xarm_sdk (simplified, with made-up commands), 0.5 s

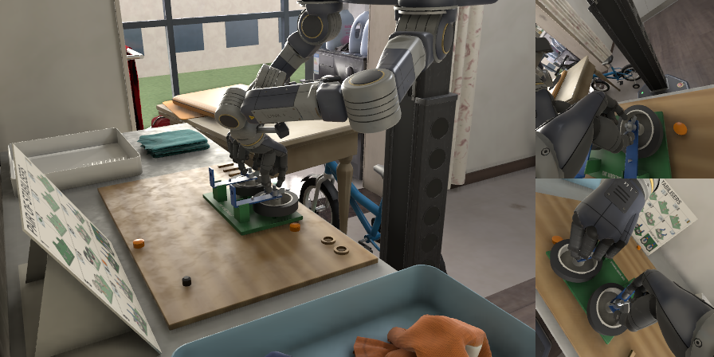R 383 -67 92, 0 -1 -100, 91 41 -1, 15, tips 16 26 124, 15 67 125, 6 43 74, -10 41 66, -22 39 59. L 381 72 92, 1 1 -100, 88 47 1, 13, tips 14 -27 124, 15 -67 125, 6 -43 74, -10 -40 66, -21 -39 59. Base. Camera 876 1076 555, -40 -84 -37, -90 44 -3
right.set_servo_cartesian([382.8, -67.1, 91.8, -179.7, 0.5, 114.0])
right.set_gripper_position(129)
right.move_thumb(16.5, 25.7, 124.5)
right.move_index(14.9, 66.9, 125.1)
right.move_middle(6.2, 43.5, 74.1)
right.move_ring(-9.5, 40.5, 65.9)
right.move_little(-21.6, 39.2, 59.0)
left.set_servo_cartesian([381.3, 71.7, 92.1, 179.5, -0.1, 118.0])
left.set_gripper_position(119)
left.move_thumb(14.1, -26.9, 124.1)
left.move_index(15.3, -67.3, 125.0)
left.move_middle(6.3, -43.5, 74.3)
left.move_ring(-9.8, -40.2, 66.3)
left.move_little(-21.4, -38.7, 59.2)
base.move(0.0, 0.0, 0.0)

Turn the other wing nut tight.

right.set_servo_cartesian([382.6, -66.2, 100.0, -179.4, -0.2, 172.2])
right.set_gripper_position(134)
right.move_thumb(15.4, 25.5, 124.5)
right.move_index(14.9, 67.8, 125.9)
right.move_middle(6.1, 43.7, 73.4)
right.move_ring(-9.6, 40.6, 65.5)
right.move_little(-21.4, 39.2, 59.1)
left.set_servo_cartesian([382.5, 73.1, 100.5, 179.6, -0.2, 176.2])
left.set_gripper_position(127)
left.move_thumb(15.0, -25.7, 124.0)
left.move_index(14.9, -67.7, 125.0)
left.move_middle(6.2, -43.9, 73.7)
left.move_ring(-9.9, -40.0, 66.0)
left.move_little(-21.3, -38.9, 58.6)
